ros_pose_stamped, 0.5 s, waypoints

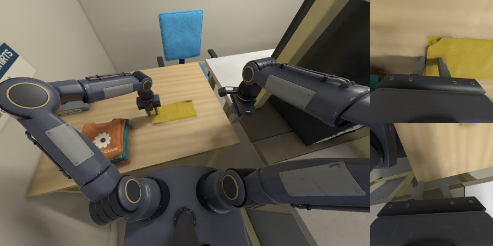R 336 -247 138, 0 0 -100, 100 1 0, 40. L 475 140 16, 0 0 -100, 13 -99 0, 33. Base. Head -5 58. Camera 41 -6 586, 53 -5 -85, -9 -100 0
right_pose: {position: {x: 0.3361, y: -0.2468, z: 0.1378}, orientation: {x: -0.705, y: -0.709, z: 0.000, w: 0.003}}
right_gripper: {position: 0.0402}
left_pose: {position: {x: 0.4752, y: 0.1401, z: 0.0155}, orientation: {x: -0.998, y: -0.063, z: 0.002, w: 0.002}}
left_gripper: {position: 0.0331}
base: {forward: 0.0000, left: 0.0000, turn_left: 0.000}
head: {pan: -0.086, tilt: 1.013}

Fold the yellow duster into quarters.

right_pose: {position: {x: 0.3355, y: -0.2462, z: 0.1372}, orientation: {x: -0.701, y: -0.713, z: 0.004, w: 0.006}}
left_pose: {position: {x: 0.4771, y: 0.1379, z: 0.0115}, orientation: {x: -0.998, y: -0.069, z: 0.001, w: 0.002}}
left_gripper: {position: 0.0240}
base: {forward: 0.0000, left: 0.0001, turn_left: 0.000}
